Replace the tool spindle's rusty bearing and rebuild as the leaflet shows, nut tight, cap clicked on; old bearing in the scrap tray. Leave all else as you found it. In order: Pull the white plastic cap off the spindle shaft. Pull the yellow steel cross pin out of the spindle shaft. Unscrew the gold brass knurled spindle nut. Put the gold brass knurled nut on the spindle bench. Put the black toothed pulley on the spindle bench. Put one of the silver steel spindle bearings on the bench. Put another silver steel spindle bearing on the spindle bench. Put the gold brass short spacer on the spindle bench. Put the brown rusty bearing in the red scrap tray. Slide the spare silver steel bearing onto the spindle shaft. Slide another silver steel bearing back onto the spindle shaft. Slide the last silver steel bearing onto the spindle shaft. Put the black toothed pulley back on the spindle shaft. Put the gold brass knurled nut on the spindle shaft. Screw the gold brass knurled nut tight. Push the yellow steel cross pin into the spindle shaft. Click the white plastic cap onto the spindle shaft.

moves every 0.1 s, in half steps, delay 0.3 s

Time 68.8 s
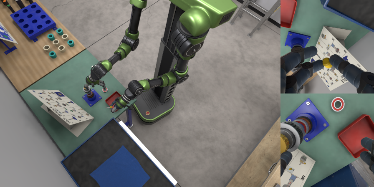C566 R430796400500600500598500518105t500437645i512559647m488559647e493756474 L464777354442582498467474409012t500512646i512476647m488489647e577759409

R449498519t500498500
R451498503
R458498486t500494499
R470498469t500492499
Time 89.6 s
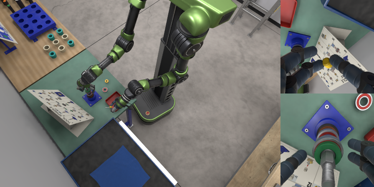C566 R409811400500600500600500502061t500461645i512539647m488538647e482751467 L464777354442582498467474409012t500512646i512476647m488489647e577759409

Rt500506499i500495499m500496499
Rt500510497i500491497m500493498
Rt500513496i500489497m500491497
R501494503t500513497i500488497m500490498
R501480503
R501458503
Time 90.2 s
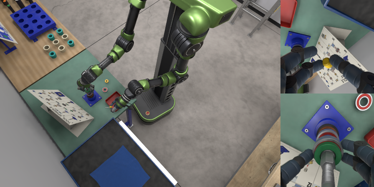C566 R409811401500600500600500502040t500471645i512529647m488528646e482751467 L464777354442582498467474409012t500512646i512476647m488489647e577759409

R500426500
R502400501
R501378503t500510497i500490498m500492498
R504370508t500511497i500489498m500491498
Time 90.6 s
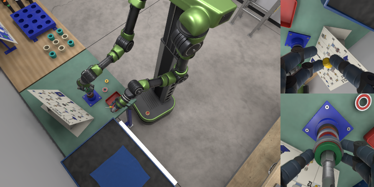C566 R409809401500600500600500502038t500472645i512528646m488527646e483752467 L464777354442582498467474409012t500512646i512476647m488489647e577759409

R509376530t500512497
R515398556
R519460576
R521526585
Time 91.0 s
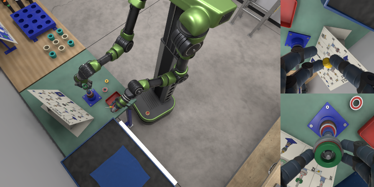C566 R409791401500600500600500502038t500472645i512528647m488527646e482751466 L464777354442582498467474409012t500512646i512476647m488489647e577759409

R520580580
R519608571
R517620563
R515626557
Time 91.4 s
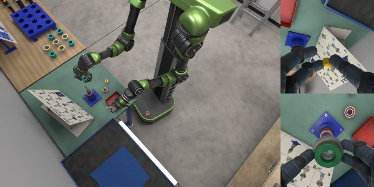C566 R412782410500600500600500502038t500472645i512528647m488527646e484753471 L464777354442582498467474409012t500512646i512476647m488489647e577759409

R514626553
R514628553
R515628551
R515628551
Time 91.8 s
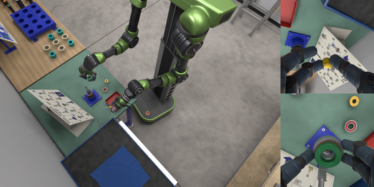C566 R414800421500600500600500502038t500472645i512528647m488527646e492758482 L464777354442582498467474409012t500512646i512476647m488489647e576759409

R515626551
R514622549
R510608539
R508590526
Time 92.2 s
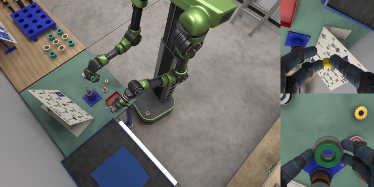C566 R416821429500600500600500502038t500472645i512528647m488527646e497759488 L464777354442582498467474409012t500512646i512476647m488489647e576759409

R508566515
R504544508
R503524503
hold
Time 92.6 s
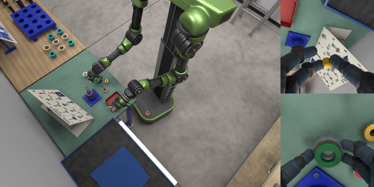C566 R418838435500600500600500502038t500472645i512528647m488527646e498759489 L464777354442582498467474409012t500512646i512476647m488489647e576759409

hold
hold
hold
R502502501t500506499i500494499m500495499
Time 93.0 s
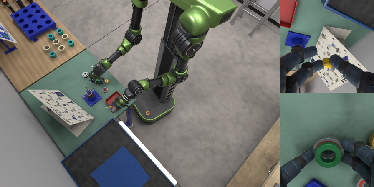C566 R418846437500600500600500502038t500472645i512528647m488527646e498759489 L464777354442582498467474409012t500512646i512476647m488489647e576759409

Rt500499500i500499500m500499500
Rt500498500i500502500m500502500
R502496501t500497500i500503500m500503500
R500474500t500497500i500505500m500504500
R499448496497502501500t500492500i500509500m500508500
R497438484487512500500t500490500i500510500m500510500
R496442473477520501500m500509500
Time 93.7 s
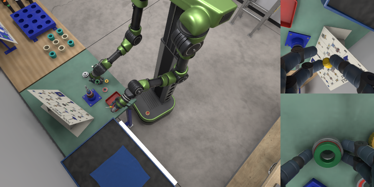C566 R418846436500600500600500502042t500470645i512529647m488528646e497759489 L464777354442582498467474409012t500512646i512476647m488489647e576759409

R495450465468528500500i500504500
R493454458464530501500
R492456455461532502500
R492458453461532502500
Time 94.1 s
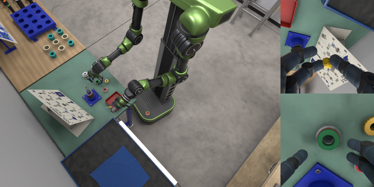C566 R418837433499600492600500495062t500460645i512539647m488538646e499760490 L464777354442582498467474409012t500512646i512476647m488489647e576759409

R492460453461532502500
R493458451462532500500
R492460453462532500500
R492460453462530500500
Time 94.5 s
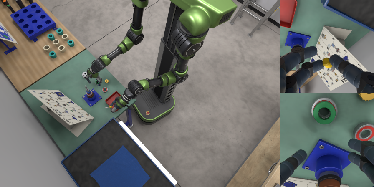C566 R416830425495596472597498477064t500459645i512540647m488540646e500760491 L464777354442582498467474409012t500512646i512476647m488489647e576759409

R493466451464530501500
R492470449468526502500
R487480443479518501500
R484492440487510500500
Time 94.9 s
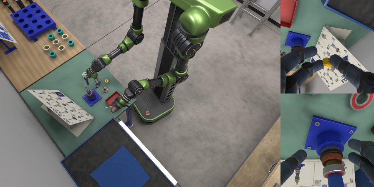C566 R414823417488588454592492461064t500459645i512540647m488540646e501760492 L464777354442582498467474409012t500512646i512476647m488489647e576759409

R481500437
R480504439
R487504456
hold
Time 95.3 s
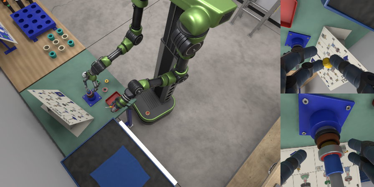C566 R412820408482582445588488453064t500459645i512540647m488540646e499760489 L464777354442582498467474409012t500512646i512476647m488489647e576759409

R501500492
hold
hold
hold
